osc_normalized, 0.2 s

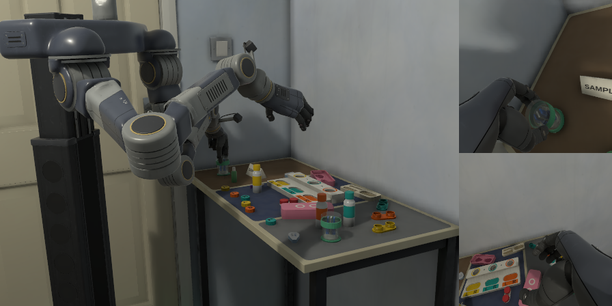R 478 68 301, -14 72 -68, 98 19 0, 60, tips 15 10 124, 21 84 126, 4 84 125, -12 85 122, -27 87 110. L 159 541 64, -1 0 -100, 3 -100 0, 42, tips 17 -25 123, 23 -83 128, 5 -80 126, -10 -43 56, -22 -42 50. Base. Camera 662 -1127 495, -26 94 -23, 96 26 -4

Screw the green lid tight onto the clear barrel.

[-0.024, 0.020, -0.019, 0.022, -0.001, 0.023, -0.24, 0.000, 0.000, 0.000, 0.000, 0.000, 0.000, 0.000, 0.000, 0.000, 0.000, 0.000, 0.000, 0.000, 0.000, 0.000, -0.001, 0.005, 0.099, 0.000, 0.000, 0.000, 0.45, 0.000, 0.000, 0.000, 0.000, 0.000, 0.000, 0.000, 0.000, 0.000, 0.000, 0.000, 0.000, 0.000, 0.000, 0.000, 0.000, 0.000, 0.000]
